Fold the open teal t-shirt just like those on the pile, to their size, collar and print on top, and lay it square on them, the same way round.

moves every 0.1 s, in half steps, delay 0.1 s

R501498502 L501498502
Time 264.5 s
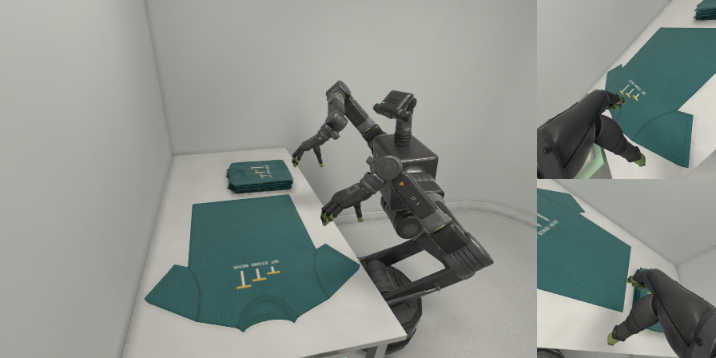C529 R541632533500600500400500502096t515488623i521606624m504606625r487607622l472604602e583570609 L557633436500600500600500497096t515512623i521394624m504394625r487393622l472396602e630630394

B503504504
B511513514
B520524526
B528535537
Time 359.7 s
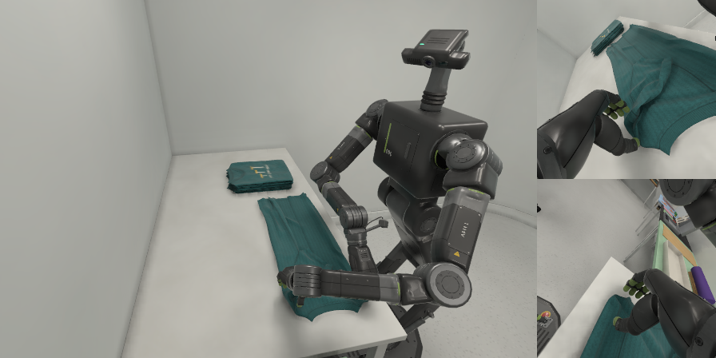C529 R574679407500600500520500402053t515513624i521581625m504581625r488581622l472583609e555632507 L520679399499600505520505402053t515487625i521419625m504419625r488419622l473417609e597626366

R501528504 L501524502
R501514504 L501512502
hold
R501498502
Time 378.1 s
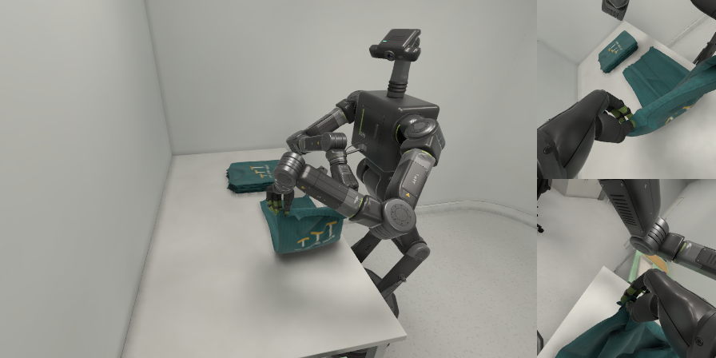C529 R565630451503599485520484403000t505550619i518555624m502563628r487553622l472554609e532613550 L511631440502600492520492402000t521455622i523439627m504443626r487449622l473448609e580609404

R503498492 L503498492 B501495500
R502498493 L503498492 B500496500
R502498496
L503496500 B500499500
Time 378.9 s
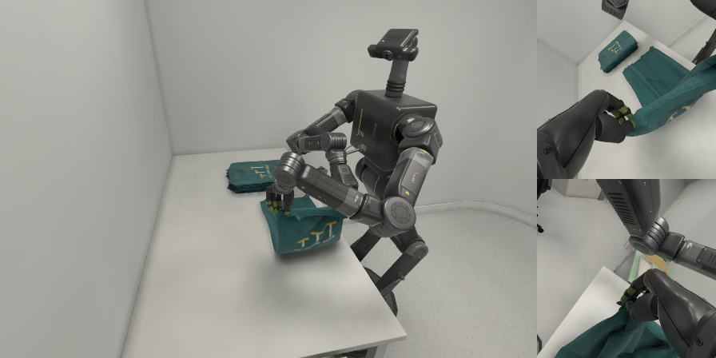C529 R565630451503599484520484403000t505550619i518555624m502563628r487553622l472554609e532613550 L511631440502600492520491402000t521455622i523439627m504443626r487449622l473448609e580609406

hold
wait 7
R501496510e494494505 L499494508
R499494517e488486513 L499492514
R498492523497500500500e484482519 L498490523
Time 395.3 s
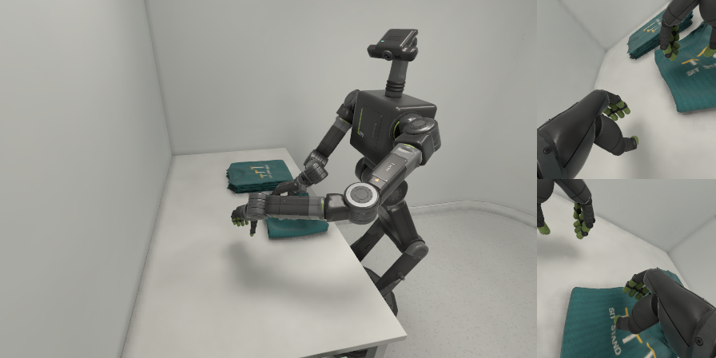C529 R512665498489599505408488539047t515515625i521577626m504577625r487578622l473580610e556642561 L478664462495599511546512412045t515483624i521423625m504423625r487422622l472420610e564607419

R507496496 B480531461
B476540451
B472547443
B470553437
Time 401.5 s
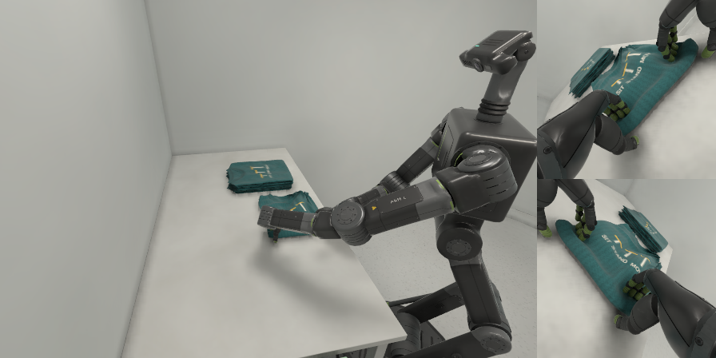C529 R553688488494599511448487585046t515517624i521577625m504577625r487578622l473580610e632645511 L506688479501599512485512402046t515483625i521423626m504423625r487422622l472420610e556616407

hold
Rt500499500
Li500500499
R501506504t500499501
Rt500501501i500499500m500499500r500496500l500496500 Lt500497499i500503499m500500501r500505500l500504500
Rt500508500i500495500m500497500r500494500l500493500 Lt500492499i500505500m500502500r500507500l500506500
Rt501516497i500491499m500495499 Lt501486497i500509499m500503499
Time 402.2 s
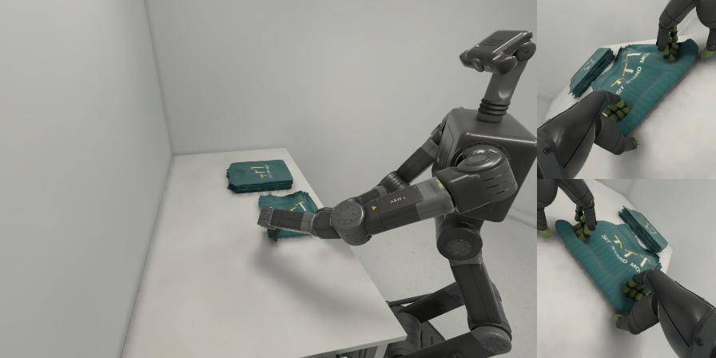C529 R553688489493599511448487585043t515518624i521576625m504577625r487574622l473576610e632645511 L506688479501599512485512402042t515481624i521424625m504424625r487426622l472424610e556616407

R503506503t501520496i500489498m500494499r500496500l500496500 Lt501484497i500510499m500504499l500503500
Rt501511498i500492499m500494500r500496500l500496500 L503506497t501488498i500509499m500504500r500503500l500503500
Rt500502500r500495500l500496500 Lt500498500i500505499m500502500r500503500l500504500
Rt499497501i500498500r500495500l500496500 L503508495t499503501i500504500m500501501r500504500l501504500
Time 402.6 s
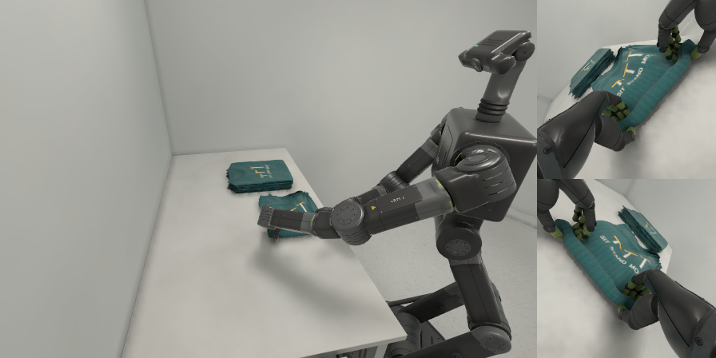C529 R553688489493599511449487585021t516534622i521569624m504572625r487570622l473571610e632645512 L506688480502599513485513402023t516467622i521429625m504428624r487430622l472428610e556617408

Rt499496501m500497500r500496500l500496500 Lt499504501r500504500l501504500
Rt499496501i500499500r500497500 Lt499504501i500503500
R503506500t499496501 Lt500503501
Rt500497501i500500501r500499500 Lt500503501i500502500
Rt500496501i500501501m500499501r500502500l500503500 Lt500503501i500501501r500499500l500497500
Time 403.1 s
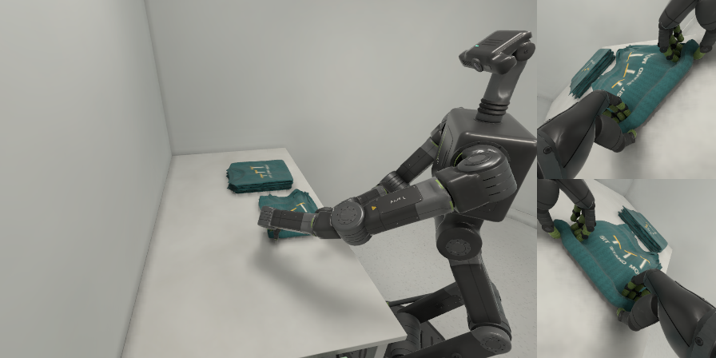C529 R553688489493599511448487585026t515528623i521568625m504570625r487565622l473567610e632645511 L506688480502599513485513402029t515473624i521430625m504430625r487433622l473432610e556617408

Rt500499501m500501501l500502500 L502510493t499500500i499500500l500498500
Rt500505500i500499500m500499500r500499500l500499500 Lt500493499i500503499m500501500r500501500l500500499
Rt500508498i500497499m501498499 L502510496t501488497i500506498m500503499r500502500
Rt500505499m500497500r500497500 Lm500503500
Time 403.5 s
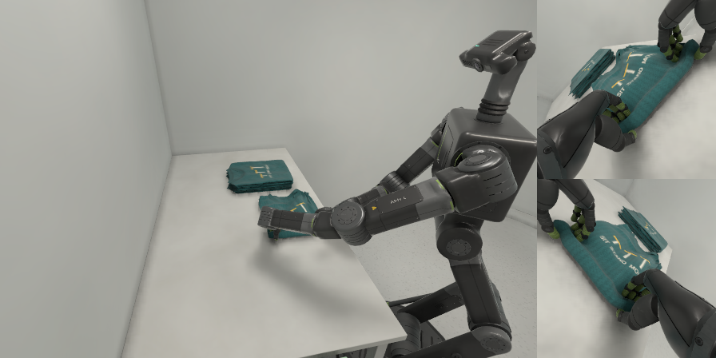C529 R553688489493599511448487585026t515529624i521568625m504571625r487566622l473568610e632645511 L506688480502599513485513402027t515471624i521430625m504429625r487432622l473432609e556617408

Rt500506498i500495499m500497500l500499500 Lt501486496i500509499m500504500
Rt501510498i500493499m500496500 Lt501482494i499512498m500506499
Rt502519493i499489497m501494498 Lt502474488i499519495m500509497r500502500l500501501
Rt502523491i499486496m501492498l500499500 Lt502480491m500509498r500503500l500503501
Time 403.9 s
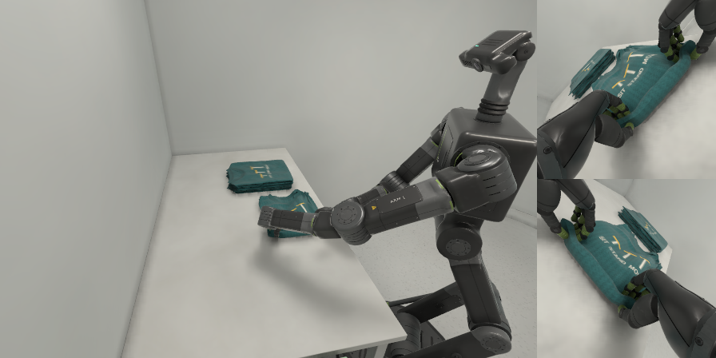C529 R553688489493599511448487585015t516537622i521565625m504568624r487564622l472566610e632645511 L506688480502599513485513402008t517456620i521434625m504433624r487434622l473432609e556617408

Rt502523488i499483494m500491497r500498500l500498500 Lt502482491i500517495m501509498r500503500l500504500
R506508500t502519490i500484495m500492498 Lr500503500
Rt502523488i500481494m500491498r500497500l500497500 Lt502478488i499520493m501510497r500504499l500503500
Rt502523487i500481493 Lt502479488m500510497
R504506499t502525486i499480493m500490497r500496500l500497500 L502508493t502477487i499521493m500511497l500502500
Rt502526485i499479492 Lt502476486i500522492m500511496r500503500
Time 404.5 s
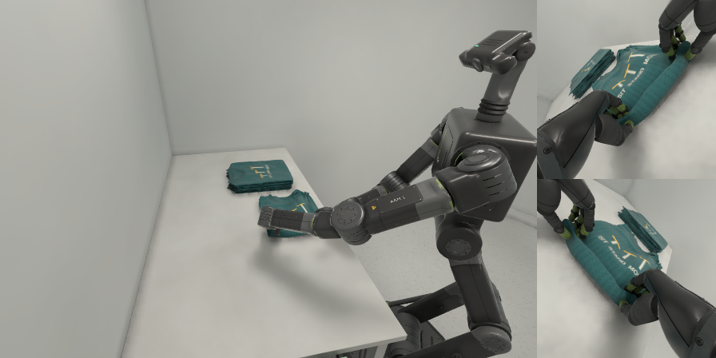C529 R553688489493599511448487585004t518544620i521563624m504563624r487562622l472563610e632645512 L506688480502599513485514402004t518454620i520436625m504436624r487437622l473437609e556617408

Rr500497499 L501510492l500501500
Rm501490497r500497499l500499500 Lt502475486i499522492m501511496r500504500l500502500
Ri499478492 L502510493
Rt502527485l500499500
Rr500497500l500499500 Lt502474485i499523491m500512496r501503499
Rt503528484i499478491m500490496l500498500
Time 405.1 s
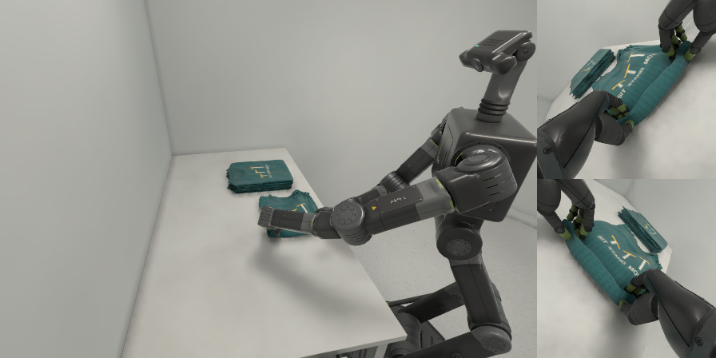C529 R553688489493599511448487585003t518544621i521562625m504562624r487560622l472560610e632645511 L506688480502599513485513402003t519454620i522436625m504437625r487439623l473440609e556617408

Ri499477491 Ll500501500
Rm500489496r501497499 Lr500504499
L502510493
Rt502529483 Li498524491
Ri499477491r500497499
hold
Rl500499500 Lt502473484m501512495
Rt502530483
R503506500 L500508494
R503500500i496477490m501489496r500497499 L500502494
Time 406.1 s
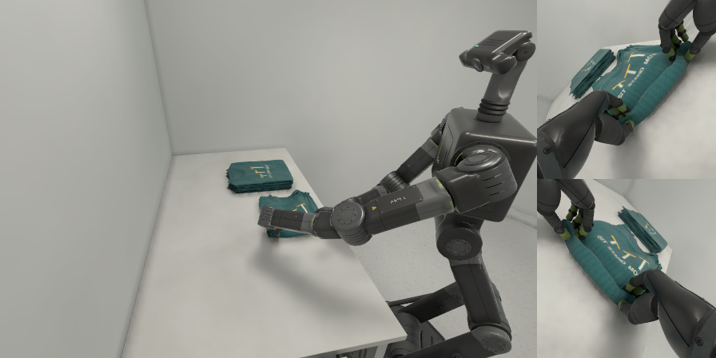C529 R553688489493599511448487585003t519544621i523562625m503561624r487559622l472558610e632645511 L506688480502599513485513402003t519455620i522436626m505437625r487440622l472441609e556617407

R504492502500500500500i496476490 L500494494499498498500m500512495
R505482503504500502500t502530482r500497499 L499484493502498499500
R505470503505500503500 L499472496504498499500l500501500
R504460502505500503500l500499500 L502460499507500499500
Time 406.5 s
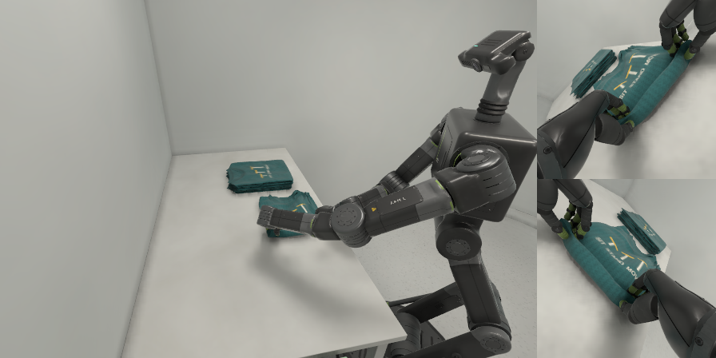C529 R553685489492599513448485584001t517544621i515562625m504559624r487556622l472557610e632645512 L506686479502599514486514402003t519455620i522436626m504438625r487441622l472441609e556616406

R504454505507500505500 L502452499509500498500
R502452506510500505500r500499500 L501450502510500499500
R501452507510500505500m501490496 L501452504510500499500
R501450507508500506500i504475490 L501452507510500499500t501473484
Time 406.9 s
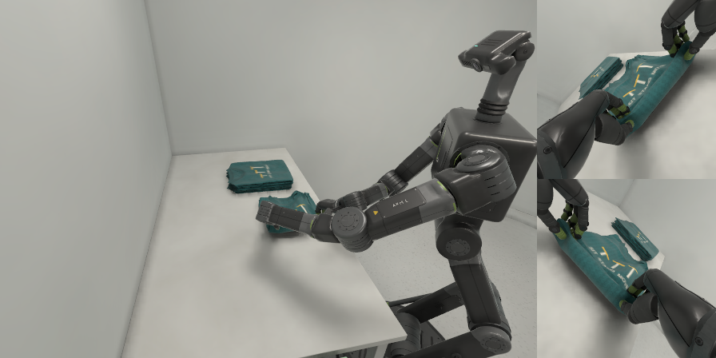C529 R553677490490598518449479583001t517545621i516562625m504559624r487555622l472556610e631644513 L506677480503598520486520403002t519454620i522436626m504438625r487442622l472442609e555615400

R501450510508502506500e484488512 L501452507509500498500m500511495r500502499
R501452510508502506500t502530482 L501450510509500498500i498525490
R501454510510500505500t501531482r501499500 L501452510511500498500
R501454510508500503500l500499500 L500452513511500498500m501512495r501502500
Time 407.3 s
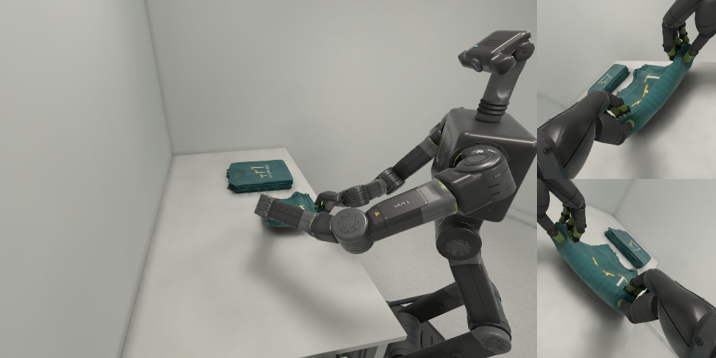C529 R553666492485596524450472582001t521544622i522562626m504559625r487555622l472556610e628642515 L505666482504596528486528405002t521455621i528437626m504439625r487442622l472442609e554614396

R502454511508500503500m500490495r500498500 L499454511510500499500r501503500l500501500e493486495
R499458511507500505500i497474489m500489495e496496501 L499456514510500499500t499472483
R502464511507500505500e503504492 L499462511507500499500
R502472509507500505500e506508489 L501472510506500498500
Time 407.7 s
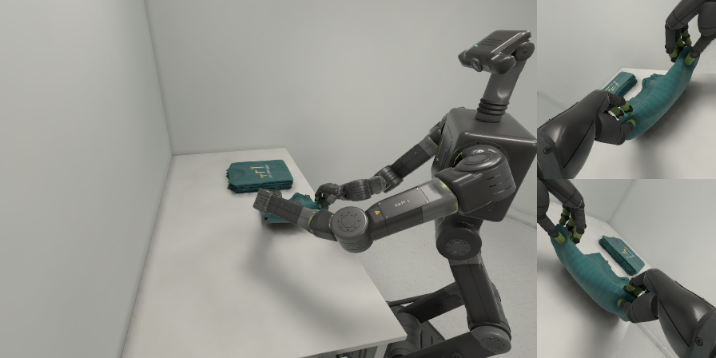C529 R552659494483594529451467580001t522545622i523562626m503558625r487554622l472556610e626641516 L505659484505594533487534407002t522455621i529437626m505439625r487442623l472443609e553612395

R502478506t499531481e503504492 L501478507504500499500
Re500502494 L502488506
hold
R501498502 L503496500
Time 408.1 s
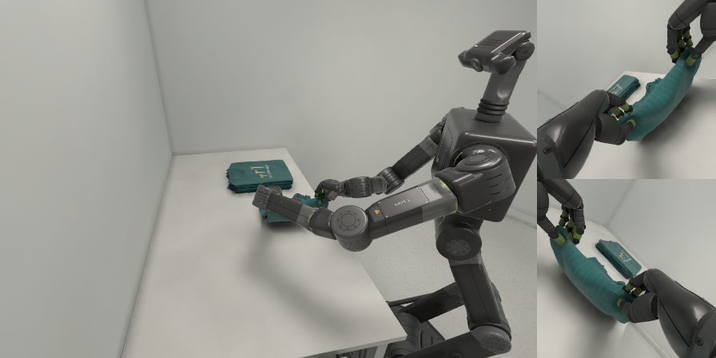C529 R552655495482593531451464580000t522545622i524562626m503558625r487554622l472555610e627642515 L505656485506593536487536408002t522455621i529437626m505439625r487442623l472443609e553611396

hold
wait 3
R503492503501500502500 L503492503501500502500
R503484503e500502494 L502484506
R502478506501500502500e502504490 L502476509503500500500
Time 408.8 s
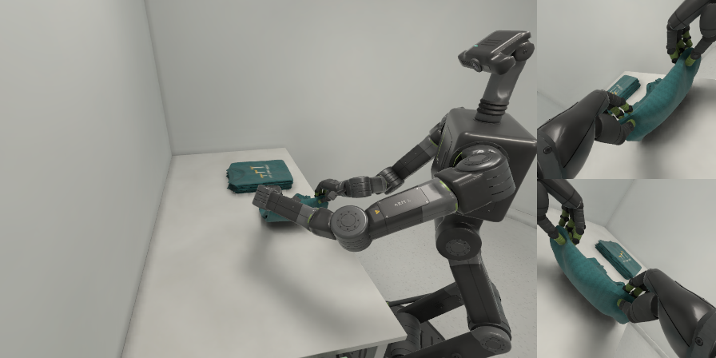C529 R552655496481593531451463579000t522544622i524562626m503558625r487554622l472555610e627642515 L505655485506593536487536408002t522455621i529437626m505439625r487442623l472443609e552611395

R502474506501500502500e502504487 L502472509
R502470509e501502489 L502468509503500500500
R502466509503500503500e500502487 L501466510
R501462510504500502500e500502487 L500462513503500500500
